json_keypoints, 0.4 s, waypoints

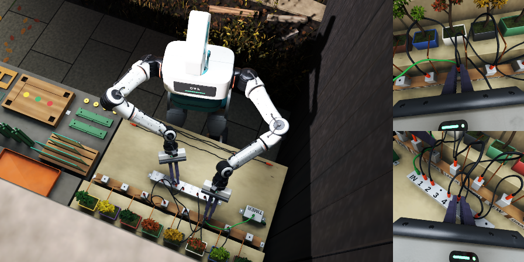R 547 -29 85, 66 21 -72, 31 -95 0, 10. L 692 149 118, 69 -16 -71, -22 -98 0, 10. Base. Camera 990 117 1793, -39 -5 -92, -15 99 2
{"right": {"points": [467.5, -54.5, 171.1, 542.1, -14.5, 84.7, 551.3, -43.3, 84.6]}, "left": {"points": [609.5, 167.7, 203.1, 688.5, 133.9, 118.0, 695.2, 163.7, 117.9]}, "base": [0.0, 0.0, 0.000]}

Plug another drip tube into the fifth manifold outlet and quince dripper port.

{"right": {"points": [467.4, -54.9, 167.8, 543.4, -19.8, 81.3, 549.6, -39.1, 81.3]}, "left": {"points": [609.6, 168.5, 200.8, 689.4, 139.8, 115.3, 693.8, 159.3, 115.3]}, "base": [0.0, 0.0, 0.001]}
